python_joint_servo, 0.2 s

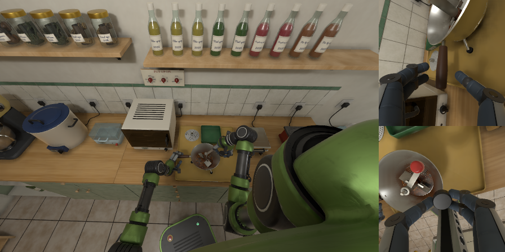R joints 37 -6 121 43 -108 107, 385 -358 1076, 0 0 -100, -60 -80 0, 23, tips 0 -22 144, 12 20 146, -12 18 146. L joints -30 1 89 22 -73 -21, 492 -125 992, 48 -76 -44, -46 21 -86, 46, tips 0 32 145, 12 -31 146, -12 -31 146. Torso joints 824. Base. Camera 103 -30 1824, 58 -24 -78, -38 -92 0
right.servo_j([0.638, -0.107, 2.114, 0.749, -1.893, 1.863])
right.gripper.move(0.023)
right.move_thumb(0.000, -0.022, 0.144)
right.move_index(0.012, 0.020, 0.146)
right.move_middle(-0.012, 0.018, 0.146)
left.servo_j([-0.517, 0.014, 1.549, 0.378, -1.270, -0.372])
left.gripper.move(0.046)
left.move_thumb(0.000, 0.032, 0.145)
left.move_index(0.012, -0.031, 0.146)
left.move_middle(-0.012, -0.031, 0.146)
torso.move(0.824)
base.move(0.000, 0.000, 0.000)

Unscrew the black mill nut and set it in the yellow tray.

right.servo_j([0.798, -0.132, 2.058, 0.738, -1.901, 1.727])
right.gripper.move(0.008)
right.move_thumb(0.000, 0.007, 0.130)
right.move_index(0.012, -0.007, 0.135)
right.move_middle(-0.012, -0.008, 0.134)
left.servo_j([-0.518, -0.031, 1.646, 0.398, -1.320, -0.290])
left.gripper.move(0.047)
left.move_thumb(0.000, 0.033, 0.145)
